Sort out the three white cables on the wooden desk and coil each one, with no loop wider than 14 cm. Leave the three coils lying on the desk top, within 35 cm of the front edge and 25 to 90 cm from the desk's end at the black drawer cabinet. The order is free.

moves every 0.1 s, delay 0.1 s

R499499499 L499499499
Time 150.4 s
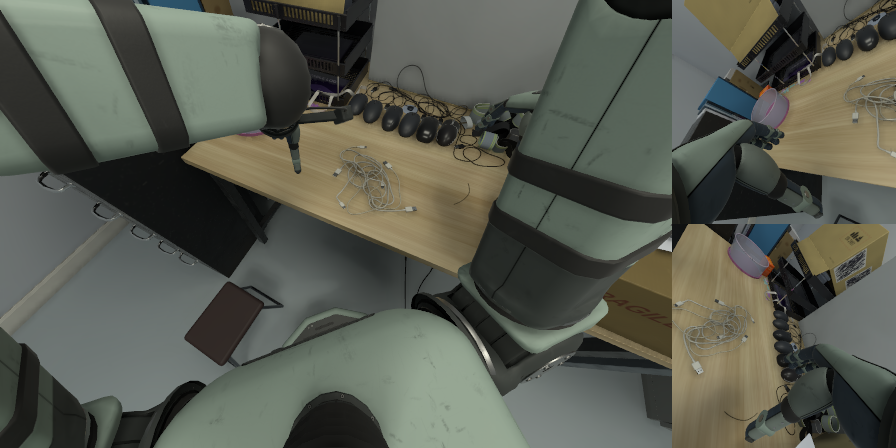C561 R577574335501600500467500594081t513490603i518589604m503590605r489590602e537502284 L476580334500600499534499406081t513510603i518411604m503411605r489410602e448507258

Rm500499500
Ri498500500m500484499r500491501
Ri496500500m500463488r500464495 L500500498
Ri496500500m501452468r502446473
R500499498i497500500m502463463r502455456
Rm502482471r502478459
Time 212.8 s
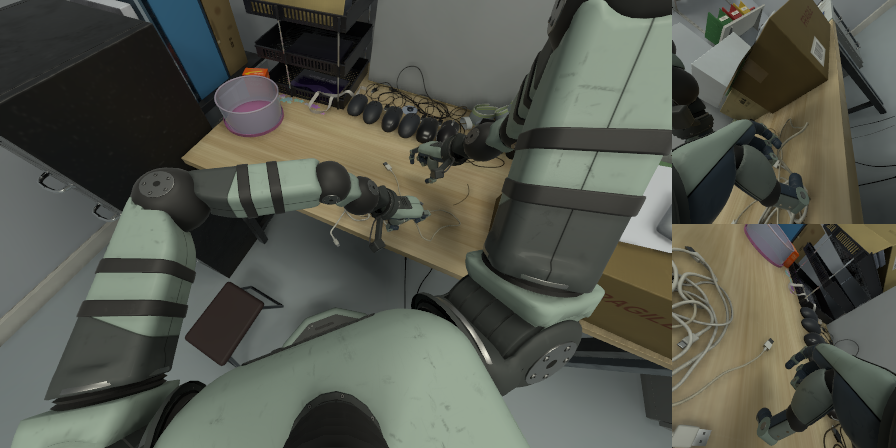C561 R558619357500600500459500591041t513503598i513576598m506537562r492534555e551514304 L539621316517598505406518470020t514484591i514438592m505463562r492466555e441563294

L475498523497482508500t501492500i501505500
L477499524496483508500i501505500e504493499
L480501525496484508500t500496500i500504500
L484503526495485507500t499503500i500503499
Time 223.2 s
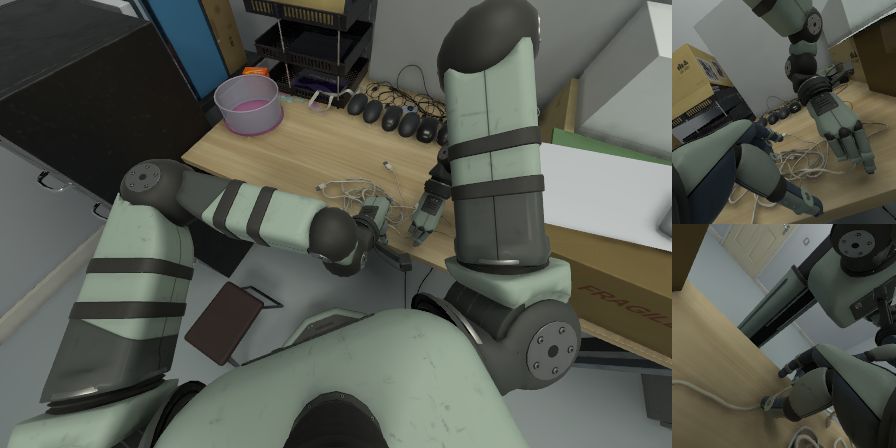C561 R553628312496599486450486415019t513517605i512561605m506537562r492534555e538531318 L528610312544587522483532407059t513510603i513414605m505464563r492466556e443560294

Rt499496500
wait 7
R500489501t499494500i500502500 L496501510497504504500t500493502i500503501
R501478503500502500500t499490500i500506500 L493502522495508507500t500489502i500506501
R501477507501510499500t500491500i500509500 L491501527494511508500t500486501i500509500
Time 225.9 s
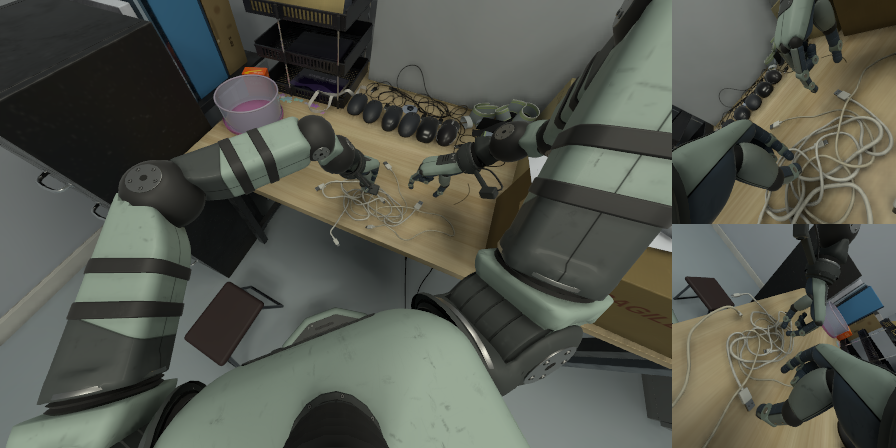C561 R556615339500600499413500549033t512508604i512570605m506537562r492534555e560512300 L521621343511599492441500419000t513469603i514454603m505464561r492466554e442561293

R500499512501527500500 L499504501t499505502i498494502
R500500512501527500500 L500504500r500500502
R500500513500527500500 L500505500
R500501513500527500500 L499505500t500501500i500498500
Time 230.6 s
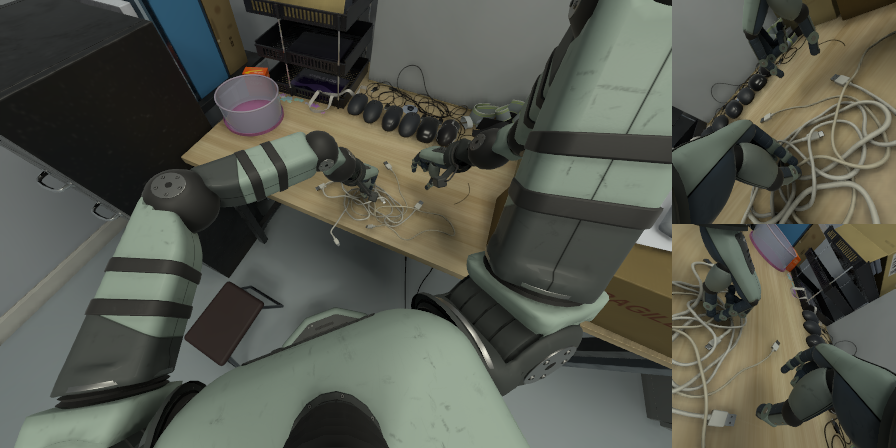C561 R556616349500600501459499591033t512508604i512570605m506537562r492534555e550510299 L522629345511599492441500419000t511473605i515462604m506463562r492466554e445566294

Lt505470488i505523486r500500497
Lt505469486i505523485r500500498
Lt504477491i503514492
Lt502491497i499496500m500500502r500500502
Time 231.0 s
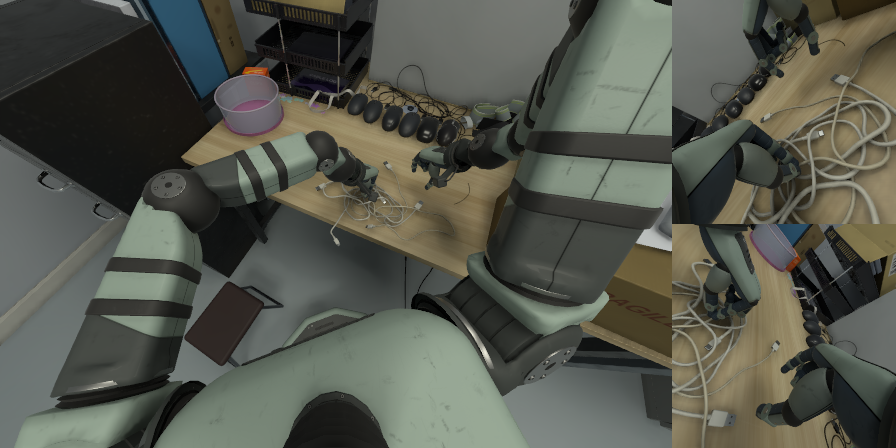C561 R557616349500600501459499591033t512508604i512570605m506537562r492534555e550510299 L522629345511599492441500419000t511471605i515466602m505463560r492466552e445566295

Lt502501500i498484503r500500503
Lt502502500i498482503
Li497483502m500500501
Li499493501
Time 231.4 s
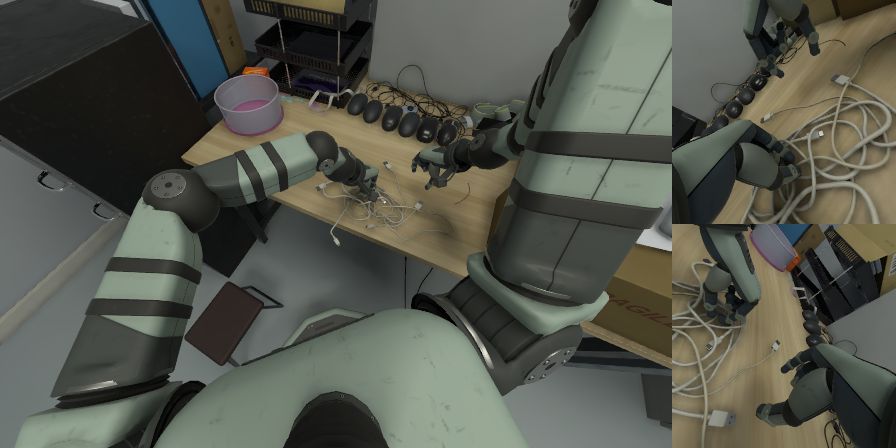C561 R556616349500600501459499591033t512508604i512570605m506537562r492534555e550510299 L522629345511599492441500419004t511473604i513449605m505463562r492466555e445566294

Lt503501500i500498500
L500502498
L500498498
L500494498499499499500t504501500i499500500e499501500
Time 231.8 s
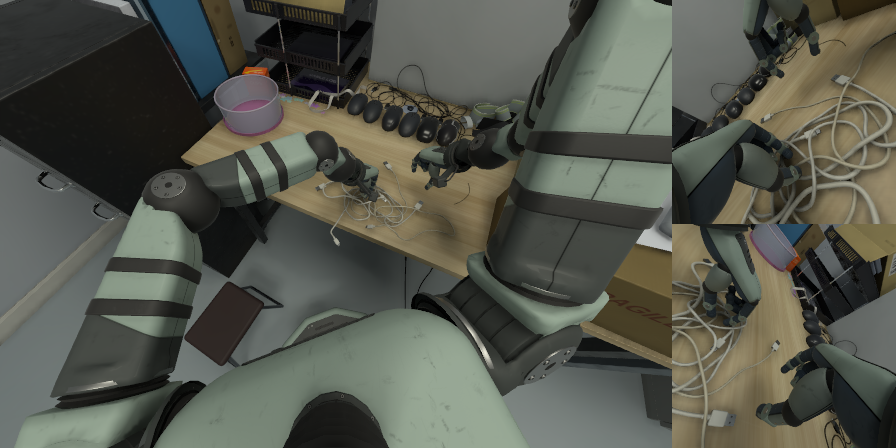C561 R556616349500600501459500591033t512508604i512570605m506537562r492534555e550510299 L522629345511599492441500419005t513473604i513448605m505463562r492466555e445565294

L500491499498492499500t501500500e503499500
L500492500497484500500t499499500e508498499
L500495499497480500500i500501500
L500496500497480499500
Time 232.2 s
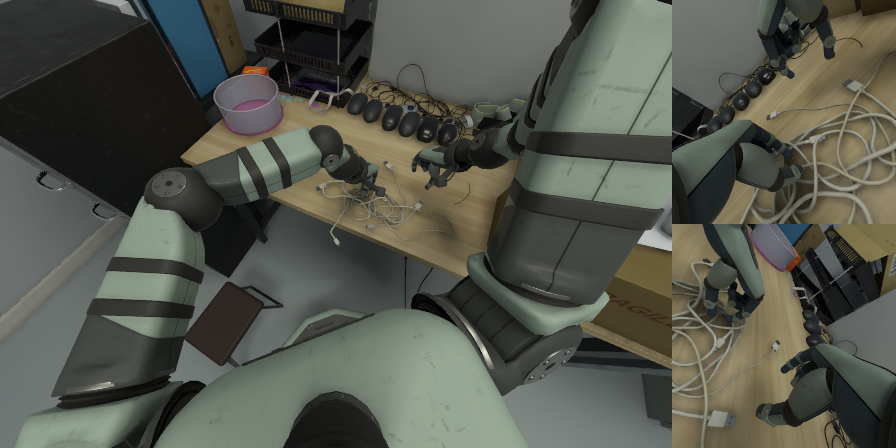C561 R556615349500600501459499591033t512508604i512570605m506537562r492534555e549510298 L522626345513599490458497409005t513473604i513448605m505463562r492466555e447565294

R500499499 L500498500498487499500
L500499499499495500500
hold
hold
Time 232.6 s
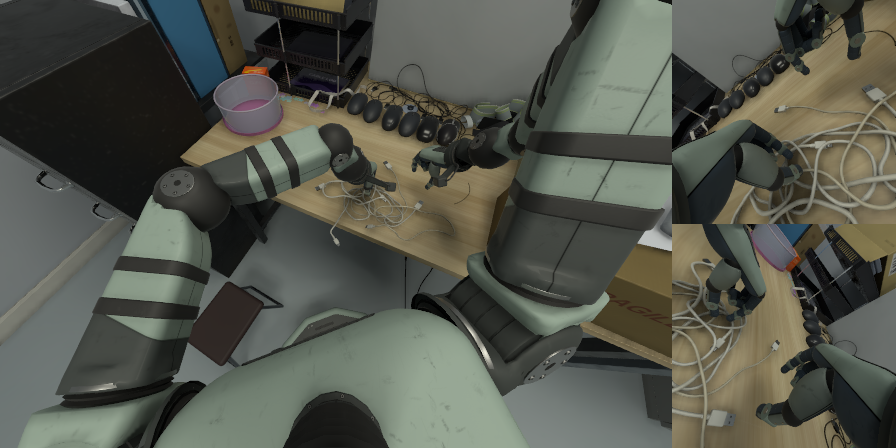C561 R556615349500600501459500591033t512508604i512570605m506537562r492534555e549510298 L523626345515598490469495405004t513473604i513449605m505463562r492466555e449564294

L499503497
L499507496
L499509496
L499509498
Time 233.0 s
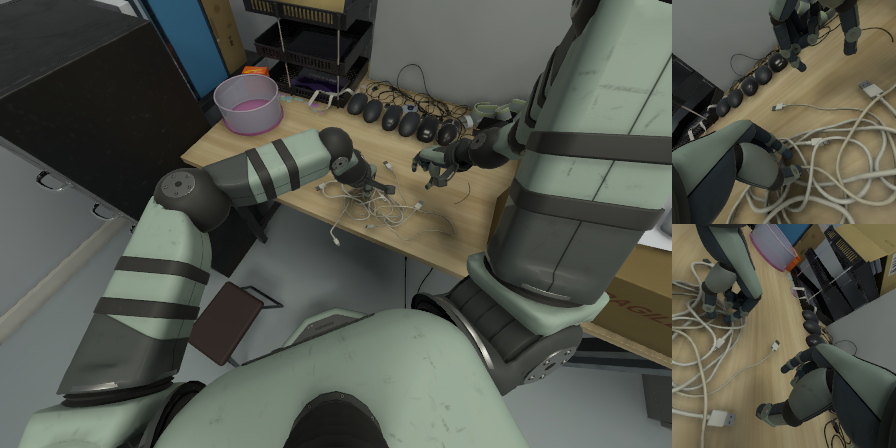C561 R556615349500600501459499591033t512508604i512570605m506537562r492534555e549510298 L523628344515598490468495405004t513473604i513449605m505463562r492466555e449565294

L499506499
hold
Li500499500
hold
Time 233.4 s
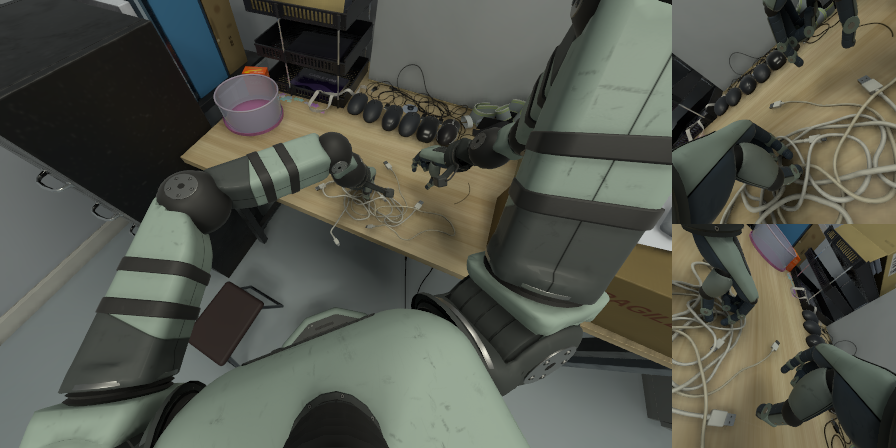C561 R556615349500600501459499591033t512508604i512570605m506537562r492534555e549510298 L522630345515598490468495405004t513473604i513449605m505463562r492466555e449566294

hold
L499501497504499499500
L499501496508499497500t499501500
L498501496506499498500
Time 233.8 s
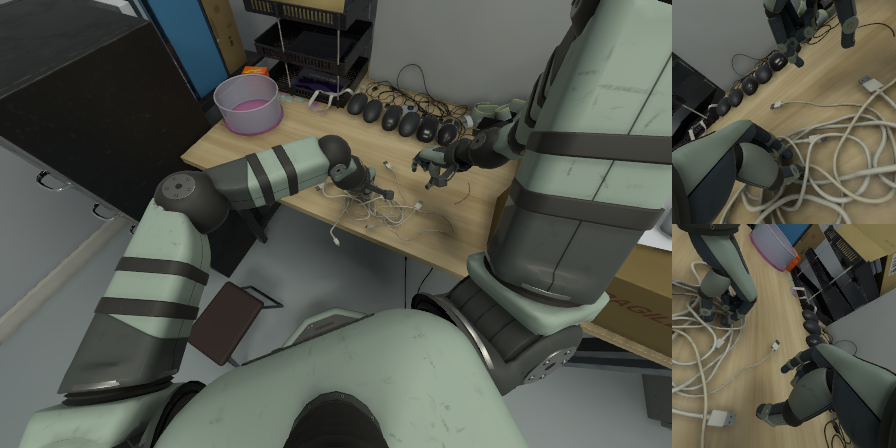C561 R556615349500600501459499591033t512508604i512570605m506537562r492534555e549510298 L522630344516599494469499405004t513472604i513449605m505463562r492466555e448567294

R499499499
L500501499501500500500
Lt499503501
hold
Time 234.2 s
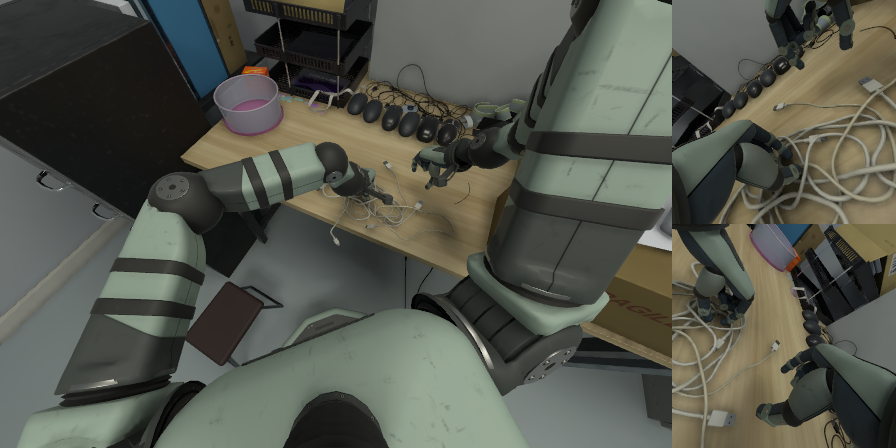C561 R556615349500600501459499591033t512508604i512570605m506537562r492534555e549510298 L522630344518598498470504405004t512472604i513448605m505463562r492466555e445567294

Lt500501501i500500501
Lt500497500i500504500
Lt500496500
Lt500495500i501506500
Lt500495500i501505500
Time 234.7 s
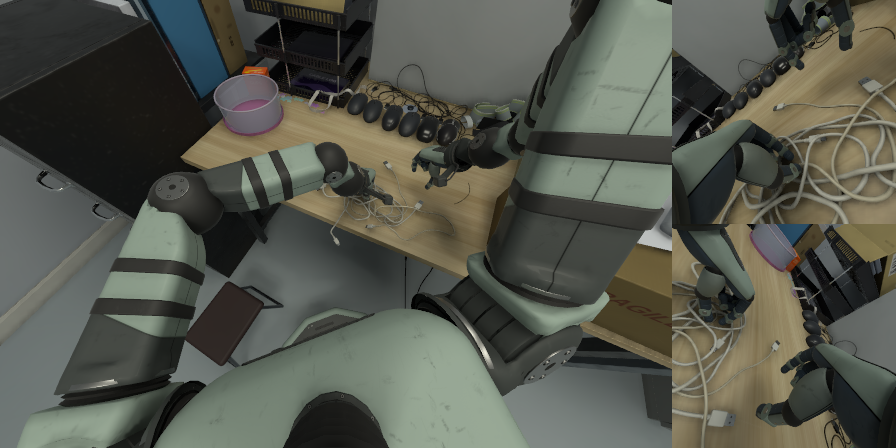C561 R556615349500600501459499591033t512508604i512570605m506537562r492534555e549510299 L522630344518598498470504405000t513470605i513452605m505463562r492466555e446567294

Lt500495500i501505500
Lt500494500i501506499
Lt500494500
Lt500493499i500505498
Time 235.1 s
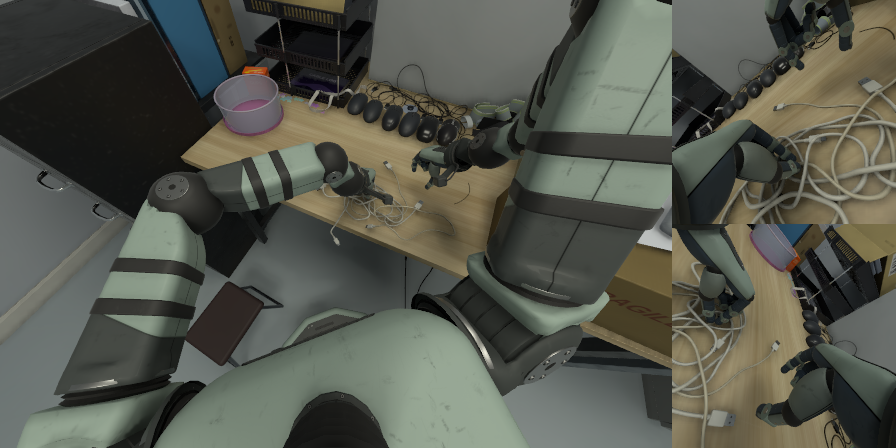C561 R556615349500600501459499591033t512508604i512570605m506537562r492534555e549510299 L522629344518598498470504405000t513468606i514457605m505463562r492466555e446567295

L499502499t500492498i500502499
Lt501487496i501509497m500500499r500500499
Lt502478491i503518492m500500497r500500498
Lt504471485i506527485
L499501500t504470484i506527484m500500497r500500498
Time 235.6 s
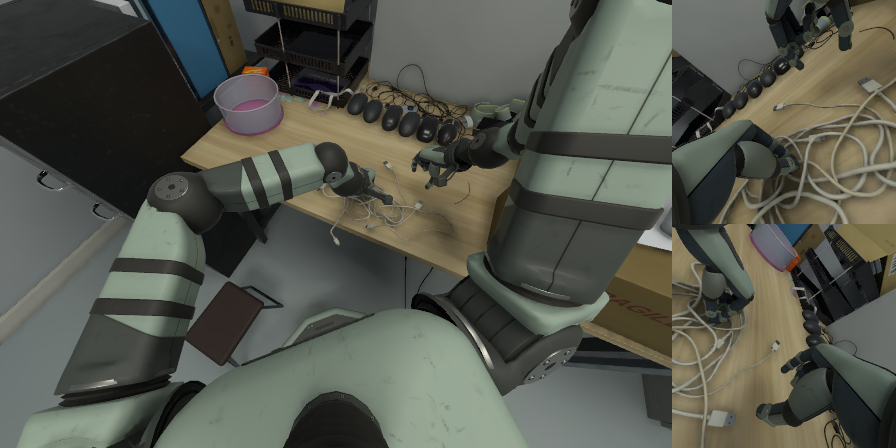C561 R556615349500600501459499591033t512508604i512570605m506537562r492534555e549510299 L522630344518598498470504405000t512465605i514459605m505463560r492466554e445567294

L498496500t504469484m500500497r500500498
L497491501r500500498
L498487501t508474489i505522487m500500497r500500498
L498487500t508480491m500500498r500500498
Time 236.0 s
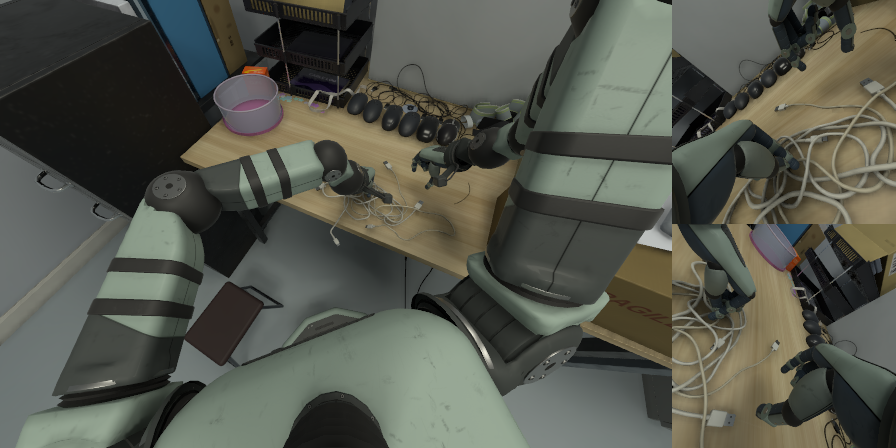C561 R556615349500600501459500591033t512508604i512570605m506537562r492534555e549510298 L522627344518598498470503405000t507454601i517471600m505462557r492466552e445565294

Lt508479490i503513490m500500498r500500498
L499497499i503514490m500500498r500500498
Lt506505502i498488505m500500498r500499498
Lt506508503i497486507m500503500r500499501
